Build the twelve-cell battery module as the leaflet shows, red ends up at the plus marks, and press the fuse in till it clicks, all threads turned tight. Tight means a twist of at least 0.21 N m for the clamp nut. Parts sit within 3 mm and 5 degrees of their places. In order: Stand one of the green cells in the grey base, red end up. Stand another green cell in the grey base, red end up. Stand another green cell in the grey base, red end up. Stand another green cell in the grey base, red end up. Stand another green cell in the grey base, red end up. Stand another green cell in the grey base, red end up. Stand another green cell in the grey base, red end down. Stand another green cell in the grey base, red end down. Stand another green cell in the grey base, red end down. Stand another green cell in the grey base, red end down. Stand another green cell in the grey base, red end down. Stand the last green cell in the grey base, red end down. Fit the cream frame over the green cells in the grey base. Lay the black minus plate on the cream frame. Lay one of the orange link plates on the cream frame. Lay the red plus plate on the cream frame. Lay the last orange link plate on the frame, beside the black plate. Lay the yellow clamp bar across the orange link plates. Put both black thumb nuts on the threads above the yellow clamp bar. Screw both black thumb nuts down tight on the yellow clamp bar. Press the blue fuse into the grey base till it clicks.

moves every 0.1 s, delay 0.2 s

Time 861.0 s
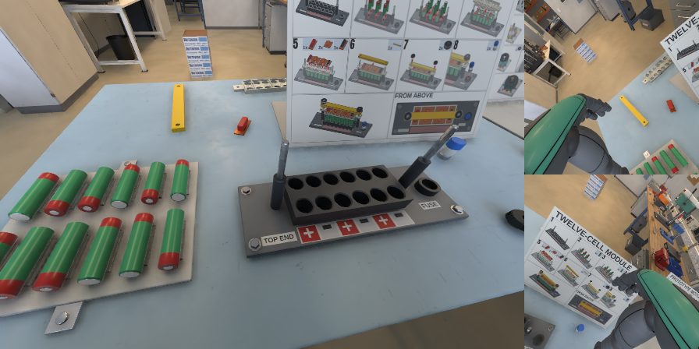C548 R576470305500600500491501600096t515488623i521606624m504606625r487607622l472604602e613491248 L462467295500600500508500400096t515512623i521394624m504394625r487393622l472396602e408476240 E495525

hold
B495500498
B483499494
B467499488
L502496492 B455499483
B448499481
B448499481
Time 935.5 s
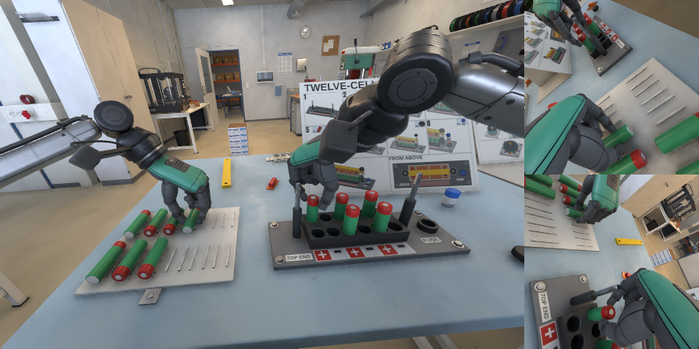C527 R520547318515598514430500571013t516528624i516566626m507545563r490543556l478541551e601531258 L461560324491600501401491494007t515470624i516439625m506456573r490460565l479461559e390533263 E509504

Rt499500500i499500500m500499507r500499506l501499503 Lm500500497r500500497
Rm500500505r500500504 Li505525489m500500497r500500497l500500498
Rr500501503l500500502 Lm500500497r500500497l500500498
R500498500r500500502 L500498499
R500489500m499501502r500500502 L502489498m500500497r500499497l500499498
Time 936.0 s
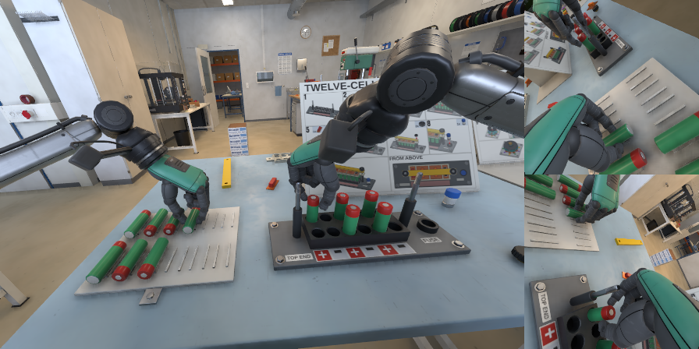C527 R520547318515598514430500571013t515527624i515567626m507543572r490541563l479539556e601531258 L461560324491600501401491494006t515469624i515439625m506456569r490460560l479461555e390533263 E509504

R500478500l500500502 L506478496502501500500
R500468499498497502500r500500501 L517472490507503500500m500500497l500499498
R501465497496494505500t500499500i500501500 L529472483511506501500
R502471497493492507500l501500501 L536475479514507501500m500499498r499499499l500499499e506487504
R503481497491491508500 L540478477515508501500e507487505
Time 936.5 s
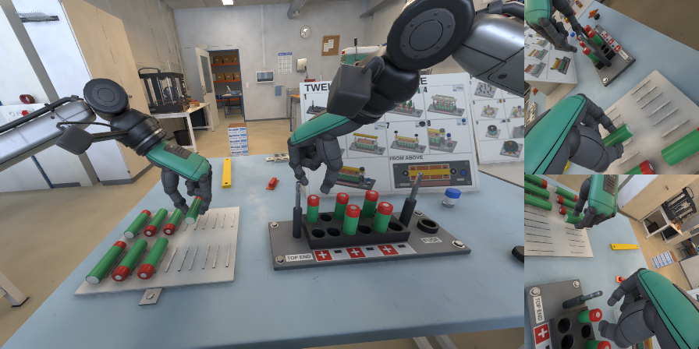C527 R520537317512598512428500569013t515527624i515567626m506544574r490541565l478539559e599528259 L466551321491599508400491497006t515469624i515439625m507456564r490459557l479459552e391531264 E509504

R503486497490490509500 L541480476516508501500e510487507
R503487497490489510500 L541480476516509501500r500498499
R502486497490489510500 L540479476516509501500
R502487497490489509500 L540480476515508500500
R502487497490489509500 L540480476516508500500e520482511
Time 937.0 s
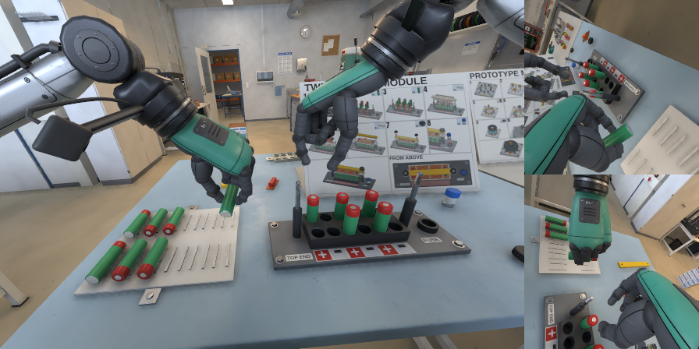C527 R521527315495600496416498554015t515526624i515568626m506544574r490541566l479539559e597528260 L487539310491592537401487509007t515469624i515439625m507455563r490458556l478459551e396524267 E509504

R502487497490490509500t500499500 L540480477516508501500e522480510
R502487497490490509500 L539480477515508501500e524479509
R502487497491489509500i500501500 L537482478514508500500e524480507
R502488497491489509500 L529487483511506500500
R501487497490489509500 L520490488508504500500
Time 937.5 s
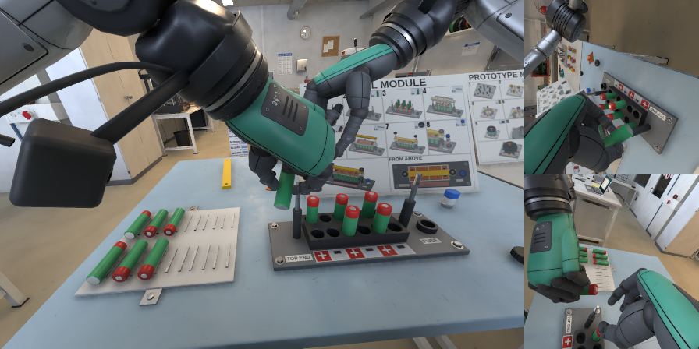C526 R521520313481595475408492538015t515525624i515568626m506544574r490541566l479539559e592528264 L509529299497577563404481519007t515469624i515439625m507455563r490457556l478458551e408514274 E509504

R501488497490490509500 L510494494505503500500
R500490496491491508500
R498497493494493505500
R496503490496496503500
R498504493
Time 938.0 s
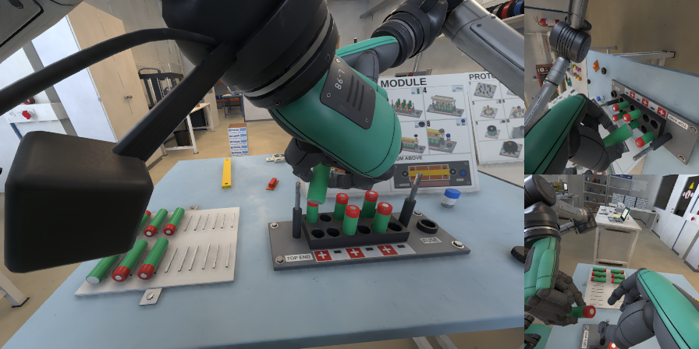C526 R521514310473585455404481522016t515525624i515568626m506544574r490541566l479539559e584528268 L517525295501570571405478523007t515469624i516439625m507455563r490457556l478458551e415509275 E509504

R500502497
hold
hold
R498503496500500501500
R497506493499501502500e510508496
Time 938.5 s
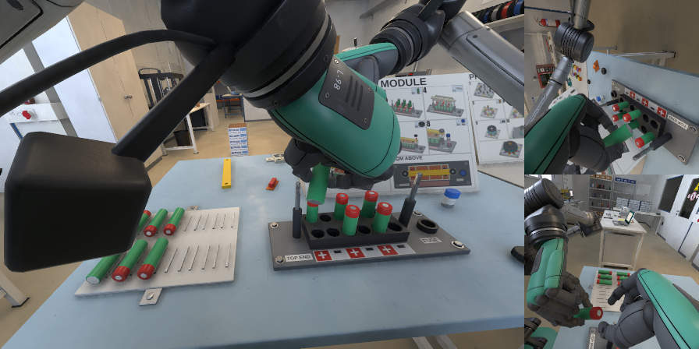C526 R521515308473584452404480520016t515525624i515568626m506544574r490541566l479539559e585531268 L517525295501570571405478523007t515469624i516439625m507455563r490457556l478458551e415509275 E509504

R497508491
R498507492
R497506492
R497505493
R498503496
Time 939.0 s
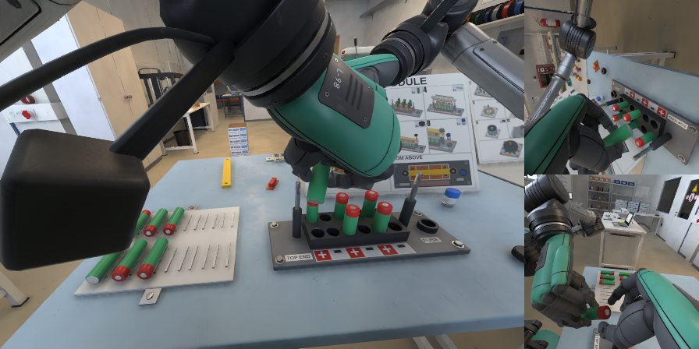C527 R519518304471583452405479521016t515525624i515568626m506544574r490541566l479539559e589534266 L517525295501570571405478523007t515469624i516439625m507455563r490457556l478458551e415509275 E509504

hold
hold
Rt500505500i500494500
R500500499
Rt500505500i500494500
Rt500504500i500493500
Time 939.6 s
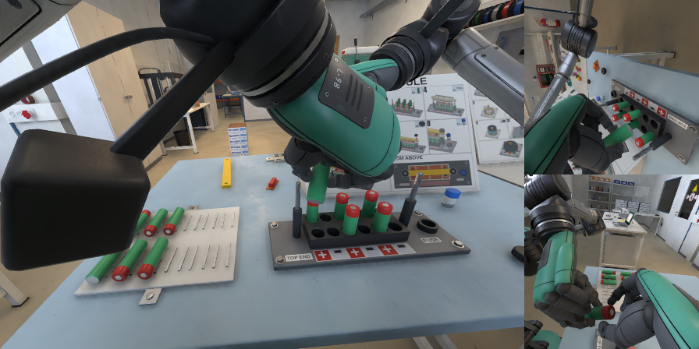C527 R519520303471583452405479521013t515527624i515566626m506544574r490541566l479539559e590536266 L517525295501570571405478523007t515469624i516439625m507455563r490457556l478458551e415509275 E509504

Rt500502500i500498499
Rt501506498i501492497m500500499
Rt501512496i502486495m500500497r500500497l500500498
Rt502517494i503482494
Rm500500497r500500497l501500497
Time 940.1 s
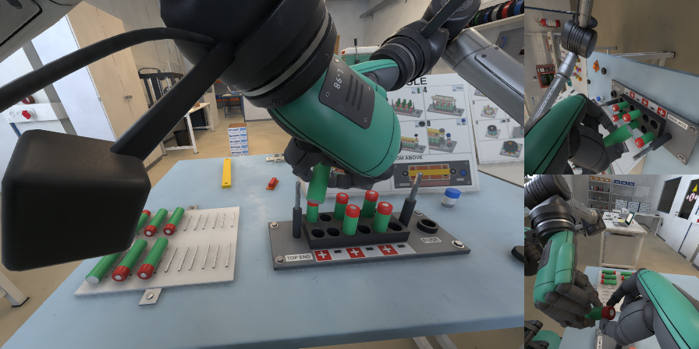C527 R519520303471583452405479521008t515530624i515562625m506544574r490541566l479539559e590536266 L517525295501570571405478523006t515468624i516439625m507455563r490457556l478458551e415509275 E509504

Rm500500497r500500497
Rm500500497l501500498
Rm500500497r500500497l500500498
hold
Rm500500497r500500497l500500498 Lt501486496i502513496
Lt501500500i500501500
Rm500500497r500501498l500501498 Lt500501500i500499500
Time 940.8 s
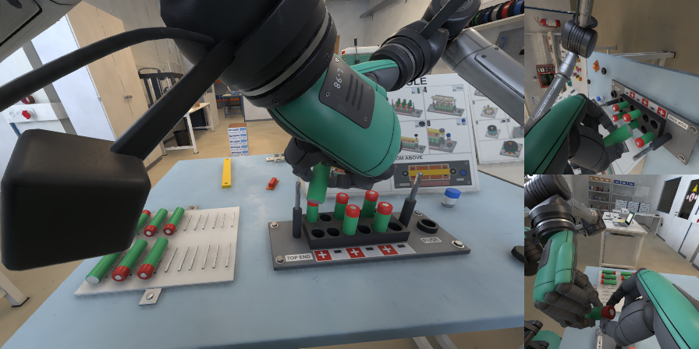C527 R519520303471583452405479521007t515531624i516562625m506545568r490540560l479539555e590536266 L517525295501570571405478523007t515468624i515439625m507455563r490457556l478458551e415509275 E509504

Lt500501500i500499500
Rm500500497r499501498 Lt500502500i500499500
Rr499501499l500501499 Lt500503500i500498500
Lt500507500i500493500m500502503r500501504l500501502
Li500492499m500502505l501502505
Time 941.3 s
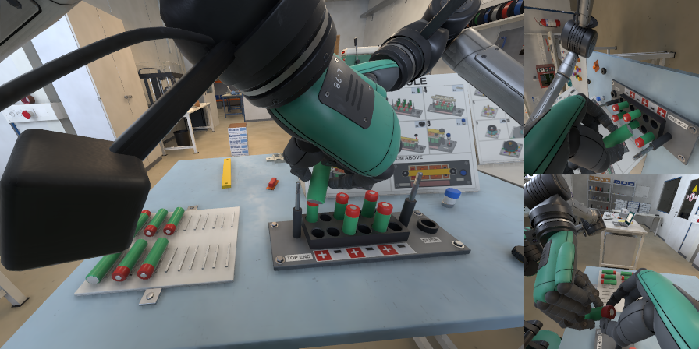C527 R519520303471583452405479522007t515531624i516562625m506545564r490541557l479540552e590536266 L517525295501570571405478523011t515471624i515436626m507455563r490457556l478458551e415509275 E509504

Rt501516495r500501499l500501499 Li500495500m500501509r500502507l500501504
Lm500500506r500500504
R500499500500502499500 L498497495499499500500i500501500m500499505r500499503l500500502
R500500500500505497500 L493491488498499500500i500501500r500500502
R500500500501510495500 L482493489494497499500t500497500i500502500m500500502r500502503l501501503
